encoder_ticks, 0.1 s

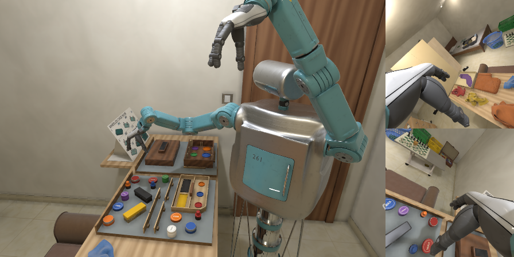R joints -14 60 43 107 35 -105 57, 298 -641 260, -4 8 -100, 27 -96 -9, 96, tips 15 -12 123, 21 106 124, 4 106 125. L joints 148 -16 -54 14 58 -105 29, 447 7 773, 20 0 -98, -98 0 -20, 96, tips 15 12 123, 21 -106 124, 4 -106 125. Torso joints 435. Base. Camera 923 320 847, -69 -62 -39, -66 75 -1
1884,2730,2541,3263,2447,856,2698,96,15,-12,123,21,106,124,4,106,125,3736,1861,1435,2211,2713,855,2377,96,15,12,123,21,-106,124,4,-106,125,435,0,0,2048

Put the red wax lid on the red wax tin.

1864,2635,2544,3305,2327,837,2760,96,15,-12,123,21,106,124,4,106,125,3728,1870,1435,2234,2713,849,2387,96,15,12,123,21,-106,124,4,-106,125,436,0,0,2048
